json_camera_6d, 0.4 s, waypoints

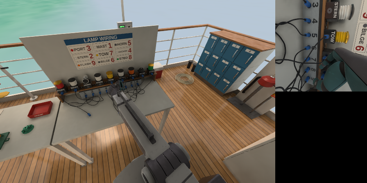R -139 -38 990, 61 12 78, -62 -55 56, 13, tips 15 25 122, 15 71 123, 6 36 87, -9 31 78, -18 32 70. Base. Camera 836, 0 -71 -71
{"arm": {"position": [-0.139, -0.038, 0.990], "rotation": [-0.500, 0.826, 0.260, -0.617, -0.550, 0.563], "gripper": 0.013, "thumb": [0.015, 0.025, 0.122], "index": [0.015, 0.071, 0.123], "middle": [0.006, 0.036, 0.087], "ring": [-0.009, 0.031, 0.078], "little": [-0.018, 0.032, 0.070]}, "base": [0.000, 0.000, 0.000]}

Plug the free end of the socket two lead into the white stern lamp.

{"arm": {"position": [-0.139, -0.010, 0.989], "rotation": [-0.636, 0.565, 0.525, -0.043, -0.705, 0.707], "gripper": 0.013, "thumb": [0.015, 0.025, 0.121], "index": [0.015, 0.071, 0.123], "middle": [0.006, 0.036, 0.087], "ring": [-0.009, 0.031, 0.077], "little": [-0.018, 0.032, 0.070]}, "base": [0.000, 0.000, 0.000]}
